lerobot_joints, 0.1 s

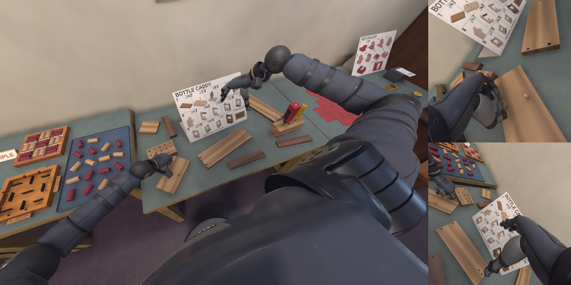R joints 16 80 -11 116 84 -62 -1, 469 -360 318, 0 0 -100, 88 48 0, 96, tips 15 -12 123, 21 106 124, 4 106 125, -13 107 122, -28 104 102. L joints 42 25 -77 87 33 -44 25, 499 2 31, 0 -1 -100, -72 70 -1, 6, tips 17 -32 104, 18 -63 108, 6 -44 74, -10 -40 66, -21 -39 59. Torso joints 822. Base. Head -31 56. Camera 108 -36 722, 48 -29 -83, -52 -85 0
{"right_j1.pos": 15.8, "right_j2.pos": 79.6, "right_j3.pos": -11.1, "right_j4.pos": 115.9, "right_j5.pos": 83.6, "right_j6.pos": -61.9, "right_j7.pos": -0.9, "right_grip.pos": 100, "right_thumb_x.pos": 15.0, "right_thumb_y.pos": -12.1, "right_thumb_z.pos": 123.1, "right_index_x.pos": 21.1, "right_index_y.pos": 105.7, "right_index_z.pos": 124.2, "right_middle_x.pos": 4.0, "right_middle_y.pos": 106.3, "right_middle_z.pos": 125.3, "right_ring_x.pos": -12.5, "right_ring_y.pos": 106.7, "right_ring_z.pos": 121.6, "right_little_x.pos": -28.2, "right_little_y.pos": 104.4, "right_little_z.pos": 102.2, "left_j1.pos": 42.0, "left_j2.pos": 24.6, "left_j3.pos": -77.3, "left_j4.pos": 87.0, "left_j5.pos": 32.6, "left_j6.pos": -44.0, "left_j7.pos": 24.8, "left_grip.pos": 7, "left_thumb_x.pos": 17.3, "left_thumb_y.pos": -32.0, "left_thumb_z.pos": 104.3, "left_index_x.pos": 17.7, "left_index_y.pos": -63.0, "left_index_z.pos": 107.8, "left_middle_x.pos": 6.4, "left_middle_y.pos": -43.7, "left_middle_z.pos": 74.0, "left_ring_x.pos": -9.8, "left_ring_y.pos": -40.1, "left_ring_z.pos": 65.8, "left_little_x.pos": -21.5, "left_little_y.pos": -39.0, "left_little_z.pos": 59.2, "t1.pos": 822.2, "forward.pos": 0.0, "left.pos": 0.0, "turn_left.pos": 0.0, "pan.pos": -31.4, "tilt.pos": 55.8}

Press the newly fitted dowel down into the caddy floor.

{"right_j1.pos": 17.1, "right_j2.pos": 78.5, "right_j3.pos": -11.8, "right_j4.pos": 115.1, "right_j5.pos": 83.2, "right_j6.pos": -63.0, "right_j7.pos": -1.3, "right_grip.pos": 100, "right_thumb_x.pos": 14.9, "right_thumb_y.pos": -12.0, "right_thumb_z.pos": 123.1, "right_index_x.pos": 21.1, "right_index_y.pos": 105.6, "right_index_z.pos": 124.3, "right_middle_x.pos": 3.9, "right_middle_y.pos": 106.3, "right_middle_z.pos": 125.3, "right_ring_x.pos": -12.6, "right_ring_y.pos": 106.7, "right_ring_z.pos": 121.6, "right_little_x.pos": -28.2, "right_little_y.pos": 104.3, "right_little_z.pos": 102.2, "left_j1.pos": 41.3, "left_j2.pos": 23.6, "left_j3.pos": -77.7, "left_j4.pos": 84.0, "left_j5.pos": 32.4, "left_j6.pos": -42.1, "left_j7.pos": 24.0, "left_grip.pos": 7, "left_thumb_x.pos": 17.5, "left_thumb_y.pos": -31.0, "left_thumb_z.pos": 106.1, "left_index_x.pos": 17.6, "left_index_y.pos": -62.8, "left_index_z.pos": 107.7, "left_middle_x.pos": 6.3, "left_middle_y.pos": -43.9, "left_middle_z.pos": 73.7, "left_ring_x.pos": -9.9, "left_ring_y.pos": -40.4, "left_ring_z.pos": 65.2, "left_little_x.pos": -21.3, "left_little_y.pos": -38.8, "left_little_z.pos": 59.8, "t1.pos": 821.6, "forward.pos": 0.0, "left.pos": 0.0, "turn_left.pos": 0.0, "pan.pos": -31.4, "tilt.pos": 55.8}
